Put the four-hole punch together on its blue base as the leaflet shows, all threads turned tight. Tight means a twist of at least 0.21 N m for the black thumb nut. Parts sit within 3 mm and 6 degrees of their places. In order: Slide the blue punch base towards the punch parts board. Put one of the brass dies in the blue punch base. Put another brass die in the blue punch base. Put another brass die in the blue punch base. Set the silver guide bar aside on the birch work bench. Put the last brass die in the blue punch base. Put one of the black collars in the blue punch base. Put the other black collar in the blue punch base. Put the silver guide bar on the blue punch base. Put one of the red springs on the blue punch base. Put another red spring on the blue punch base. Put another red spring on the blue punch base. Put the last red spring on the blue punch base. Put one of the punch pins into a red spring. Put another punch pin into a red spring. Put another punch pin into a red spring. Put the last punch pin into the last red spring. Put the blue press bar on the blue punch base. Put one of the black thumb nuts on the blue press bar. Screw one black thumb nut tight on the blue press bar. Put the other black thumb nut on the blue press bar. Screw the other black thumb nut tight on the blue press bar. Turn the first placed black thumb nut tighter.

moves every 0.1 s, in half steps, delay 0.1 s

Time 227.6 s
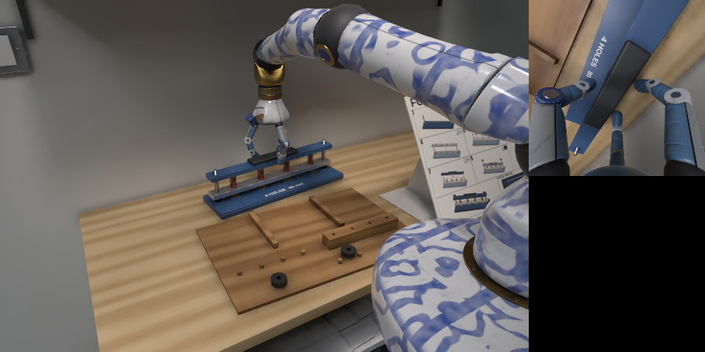C526 R502596479500600494451506587063t500459647i532519647m466520647e531518409

R507442483501474498500t500511500m510494500e492454476
R516446459503460499500t500512500i496498500e485422451
R528458434502448501500t500505500i496498500m504497500e489398434
R539474412502440501500t500504500i496498500m502498500
R544490403501436498500t500505499i493496498m507496498
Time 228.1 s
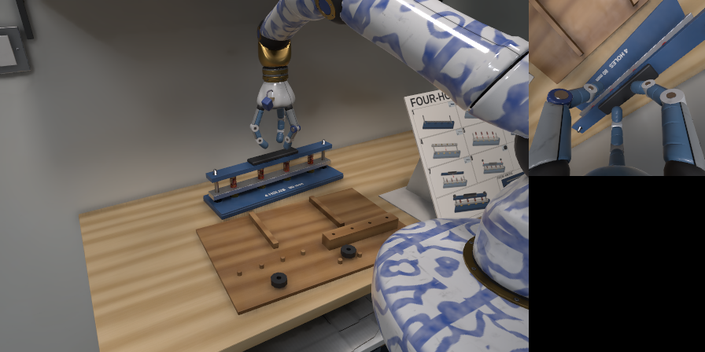C526 R507584468501600496424504565044t500470647i526515646m475515647e530500399

R544504397501434498500t500502500i499499500m501499500
R544512399501434498500t500504499i494497498m506497498
R544518399501434498500t500499501i502501501m497502501
R543522401500434500500
R542526403500434500500
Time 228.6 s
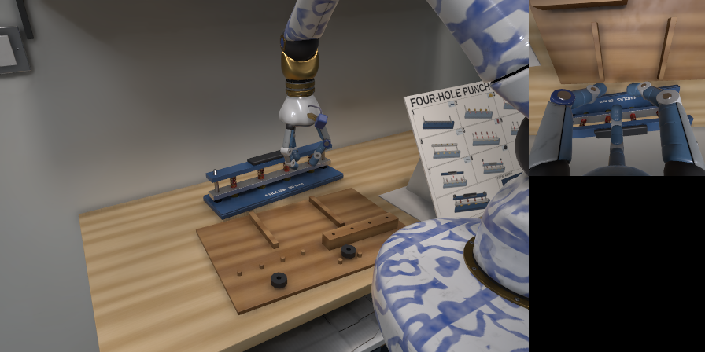C526 R518586444502600499401502515034t500474646i521513645m479512645e537477381

R542530403500436500500t500499500e533462466
R542532405498436499500e531470471
R541534406498436499500
R541536411498438499500
R536536418499442502500
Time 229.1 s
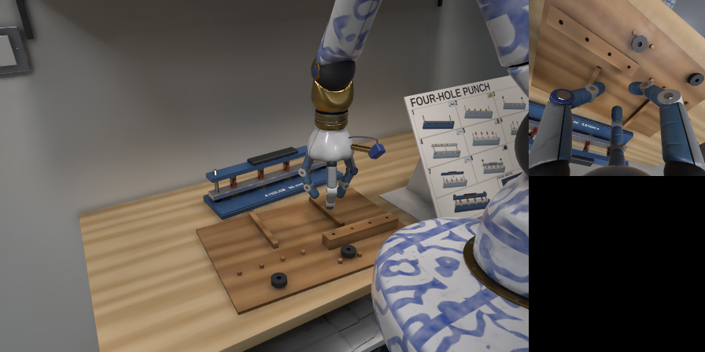C526 R531596415501600501413501450040t500472647i524514646m476514647e548467373

R529534432499452502500
R523532447498460499500
R516532465498474499500
R508530484498486499500
R505520493
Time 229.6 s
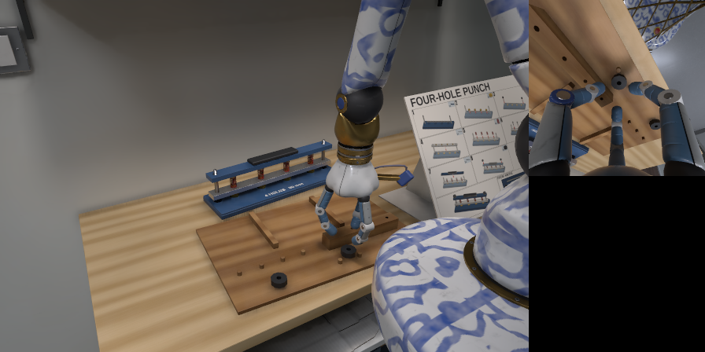C526 R537605401500600500437500422040t500472647i524514646m476514647e551466375

R501506498500498500500
hold
hold
R498512499
R499524497
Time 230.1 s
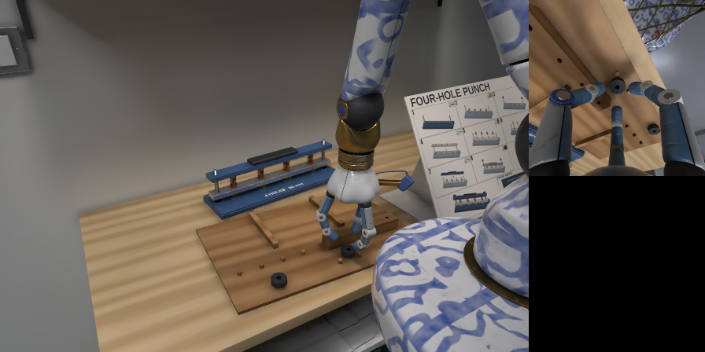C526 R538607400500600500439500421040t500472647i524514646m476514647e550467377

R498528499
R500528500
R500524500
R500516500
R500508500
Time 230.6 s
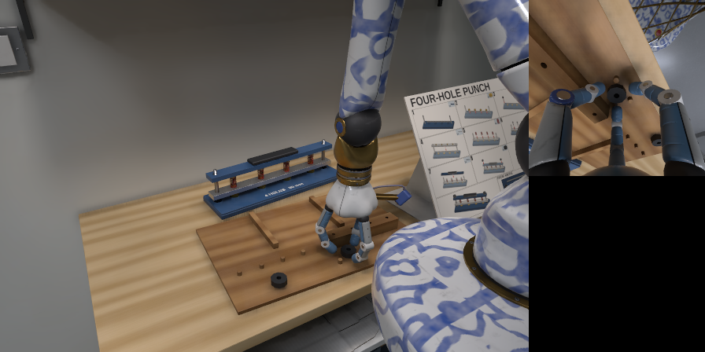C526 R537614400500600500439500421040t500472647i524514646m476514647e547472383

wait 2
Rt500503500i498499500m502498500
Rt500505500i496498500m504497500
Rt500505500m504497500
Rt500505500i496498500m505498500
Rt500505500i496498500m505498500
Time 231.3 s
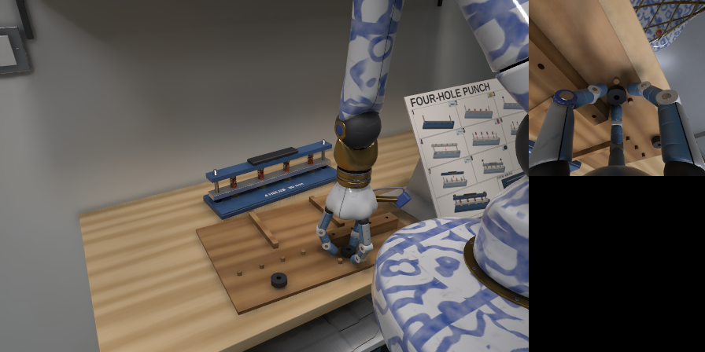C526 R537614400500600500439500421033t500476647i522513646m478512647e547473384

Rt500505500i496497500m505498500
Rt500505500i496497500m505497500
Rt500503499i497498499m503498499
Rt500508496i491495495m509494495
Rt500512493i485491491m515491491
